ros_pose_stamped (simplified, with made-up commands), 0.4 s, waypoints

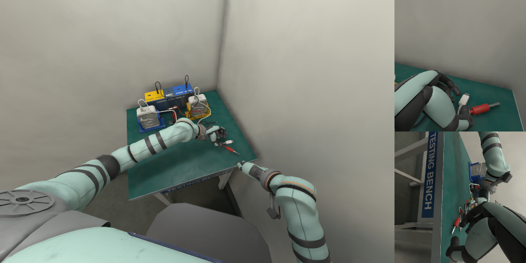R 354 -110 861, 49 -12 -86, 36 93 7, 12, tips 15 22 91, 15 57 92, 5 36 62. L 463 -6 841, -21 -69 -70, -95 31 -2, 12, tips 14 -22 91, 15 -56 92, 5 -36 62. Base. Head 14 49. Camera 121 18 1380, 56 16 -81, 24 -97 -3
right_pose: {position: {x: 0.3536, y: -0.1098, z: 0.8611}, orientation: {x: 0.187, y: 0.946, z: -0.014, w: 0.264}}
right_gripper: {position: 0.0117}
right_thumb: {thumb_x: 0.0147, thumb_y: 0.0222, thumb_z: 0.0910}
right_index: {index_x: 0.0145, index_y: 0.0566, index_z: 0.0918}
right_middle: {middle_x: 0.0055, middle_y: 0.0364, middle_z: 0.0624}
left_pose: {position: {x: 0.4626, y: -0.0060, z: 0.8411}, orientation: {x: 0.540, y: -0.747, z: 0.236, w: 0.308}}
left_gripper: {position: 0.0116}
left_thumb: {thumb_x: 0.0141, thumb_y: -0.0220, thumb_z: 0.0906}
left_index: {index_x: 0.0147, index_y: -0.0563, index_z: 0.0919}
left_middle: {middle_x: 0.0048, middle_y: -0.0361, middle_z: 0.0618}
base: {forward: 0.0000, left: 0.0000, turn_left: 0.000}
head: {pan: 0.239, tilt: 0.850}

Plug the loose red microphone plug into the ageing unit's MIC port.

right_pose: {position: {x: 0.3534, y: -0.1099, z: 0.8610}, orientation: {x: 0.187, y: 0.946, z: -0.014, w: 0.264}}
right_thumb: {thumb_x: 0.0147, thumb_y: 0.0220, thumb_z: 0.0910}
right_index: {index_x: 0.0146, index_y: 0.0563, index_z: 0.0917}
right_middle: {middle_x: 0.0047, middle_y: 0.0365, middle_z: 0.0626}
left_pose: {position: {x: 0.4619, y: -0.0044, z: 0.8310}, orientation: {x: 0.530, y: -0.768, z: 0.204, w: 0.297}}
left_thumb: {thumb_x: 0.0142, thumb_y: -0.0220, thumb_z: 0.0911}
left_index: {index_x: 0.0147, index_y: -0.0564, index_z: 0.0919}
left_middle: {middle_x: 0.0048, middle_y: -0.0362, middle_z: 0.0618}
base: {forward: 0.0001, left: -0.0001, turn_left: -0.001}
